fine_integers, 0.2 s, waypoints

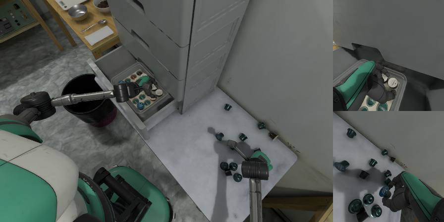R 524 -381 70, -12 -2 -99, 94 -32 -11, 11, tips 15 28 124, 15 66 125, 6 44 65, -10 41 58, -21 41 53. L 571 137 91, 30 -39 -87, -84 -54 -5, 27, tips 15 -18 124, 15 -75 125, 6 -44 74, -10 -40 66, -21 -39 60. Base. Camera 235 -205 850, 33 28 -90, 60 -80 -3
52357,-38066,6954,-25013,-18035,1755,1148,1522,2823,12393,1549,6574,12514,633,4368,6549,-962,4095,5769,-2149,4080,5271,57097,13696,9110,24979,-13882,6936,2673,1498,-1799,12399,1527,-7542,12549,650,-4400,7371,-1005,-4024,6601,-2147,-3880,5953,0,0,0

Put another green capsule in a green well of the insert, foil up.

51655,-34779,8332,-23268,-18814,1714,0,1627,3872,12113,1703,5482,12213,633,4468,6349,-1062,4195,5669,-2138,4138,5138,54201,13024,11290,23961,-15515,7281,2685,1503,-1769,12400,1529,-7544,12548,650,-4410,7301,-1007,-4029,6631,-2139,-3919,5981,19,18,-2
